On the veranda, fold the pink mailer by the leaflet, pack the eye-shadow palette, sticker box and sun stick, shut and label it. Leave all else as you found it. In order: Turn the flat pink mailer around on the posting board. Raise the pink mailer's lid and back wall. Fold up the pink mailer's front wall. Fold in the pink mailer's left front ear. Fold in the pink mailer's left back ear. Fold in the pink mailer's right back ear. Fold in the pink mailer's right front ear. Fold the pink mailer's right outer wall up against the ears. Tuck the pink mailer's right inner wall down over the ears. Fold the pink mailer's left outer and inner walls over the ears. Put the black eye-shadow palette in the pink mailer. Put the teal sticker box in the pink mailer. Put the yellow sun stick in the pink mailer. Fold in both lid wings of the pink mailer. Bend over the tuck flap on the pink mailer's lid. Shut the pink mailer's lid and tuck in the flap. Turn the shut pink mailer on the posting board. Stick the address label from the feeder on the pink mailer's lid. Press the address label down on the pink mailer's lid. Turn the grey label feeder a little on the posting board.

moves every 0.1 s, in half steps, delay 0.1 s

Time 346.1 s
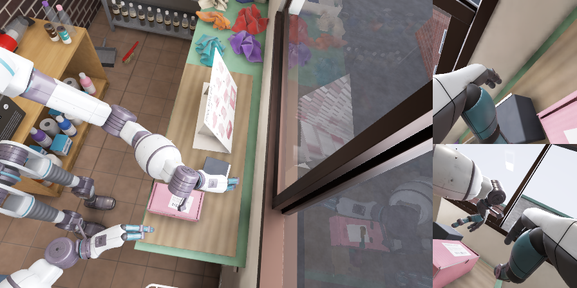C564 R461739274577562517560421514033t521521653i521595655m509555593e340702167 L524748327503590544400501505119t521528643i530356645m506356646e421735384

R491496499t500499500i500501500 L432458497496508502500
R492496498t500496500i500504500 L431470515494518503500e469518552
R494496499t500499500i500501500 L431484534489530503500
R493496500t500496500i500503500 L436490546486536504500
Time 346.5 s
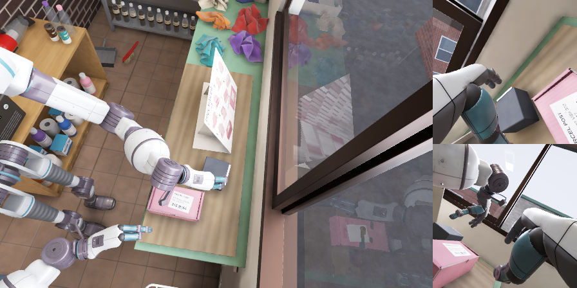C564 R460738273577562517560421514038t521518653i521598655m509555593e339701166 L510741329508592539402501517119t521528643i530356645m506356646e415739393

R492496502t500499500i500501500 L435492547485538505500
R491494499t500496500i500504500 L436490546485536505500
R492496498t500499500i500501500 L436490546485536505500
R492498498t500496500i500504500 L436490546485538505500
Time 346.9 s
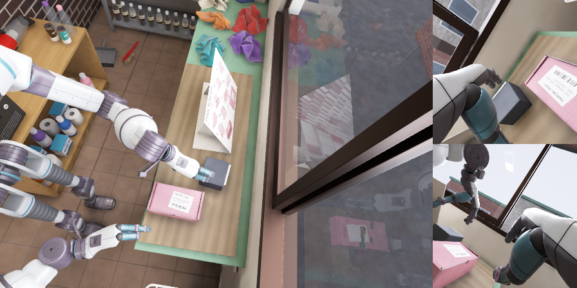C564 R458737273577562517560421514042t521515653i521601655m509555593e338700166 L497739338514595526410502543119t521528643i530356645m506356646e403743412

R494498499t500498500i500501500 L436490546484538504500
R493496500t500495500i500504500 L436490546484536504500
R493496500t500493500i500507500 L438492547484536504500
Rt500491500i500510500 L438492547485538505500
